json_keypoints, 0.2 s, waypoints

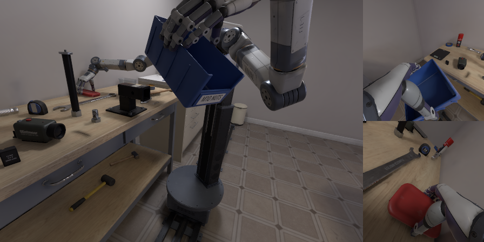R 656 -522 901, 10 0 -99, 78 62 8, 93, tips 14 -12 123, 21 96 125, 4 97 125, -13 97 122, -27 91 108. L 467 491 1241, 16 -46 -87, -98 -21 -7, 96, tips 16 20 120, 21 -112 120, 4 -110 124, -12 -110 120, -27 -101 104. Base. Camera 669 812 1229, -48 -79 -39, -87 49 8
{"right": {"points": [643.7, -522.3, 1020.3, 611.9, -556.9, 896.3, 700.6, -487.2, 905.7], "thumb": [14.3, -11.5, 123.2], "index": [20.7, 96.4, 125.4], "middle": [4.0, 96.9, 125.3], "ring": [-12.5, 97.2, 121.8], "little": [-27.5, 91.3, 108.5]}, "left": {"points": [448.5, 547.0, 1345.2, 410.7, 479.4, 1236.7, 524.0, 503.3, 1244.4], "thumb": [16.4, 20.2, 119.5], "index": [21.4, -112.5, 120.0], "middle": [4.5, -110.3, 124.3], "ring": [-12.3, -110.4, 120.5], "little": [-27.5, -101.0, 104.1]}, "base": [0.0, 0.0, 0.000]}

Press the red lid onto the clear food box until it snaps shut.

{"right": {"points": [638.0, -527.3, 1020.7, 617.3, -553.4, 895.4, 693.9, -493.3, 908.8], "thumb": [15.8, 29.9, 127.0], "index": [20.1, 74.7, 126.2], "middle": [4.1, 83.0, 125.1], "ring": [-12.5, 91.1, 122.6], "little": [-27.5, 90.9, 108.5]}, "left": {"points": [449.1, 546.2, 1345.8, 411.2, 478.7, 1237.3, 524.5, 502.6, 1245.0], "thumb": [10.9, -1.4, 123.3], "index": [20.4, -88.7, 126.0], "middle": [6.3, -93.3, 126.3], "ring": [-11.5, -95.6, 124.3], "little": [-27.1, -101.2, 104.0]}, "base": [-0.1, 0.0, 0.000]}
